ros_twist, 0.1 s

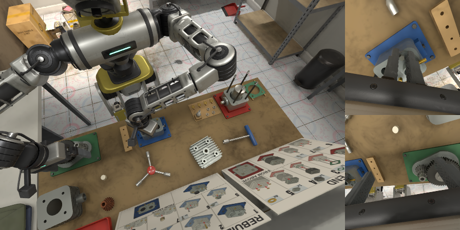R 333 -301 180, -2 17 -99, -14 -98 -16, 110. L 318 -37 81, 0 0 -100, -82 -58 0, 14. Base. Camera 590 -49 736, -40 21 -89, 47 88 -1

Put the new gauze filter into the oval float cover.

right_twist: {linear: {x: 0.049, y: 0.054, z: -0.011}, angular: {x: -0.08, y: 0.03, z: -0.01}}
right_gripper: {position: 0.110}
left_twist: {linear: {x: 0.000, y: 0.000, z: 0.000}, angular: {x: 0.00, y: 0.00, z: 0.00}}
left_gripper: {position: 0.014}
cmd_vel: {linear: {x: 0.000, y: 0.000}, angular: {z: 0.00}}
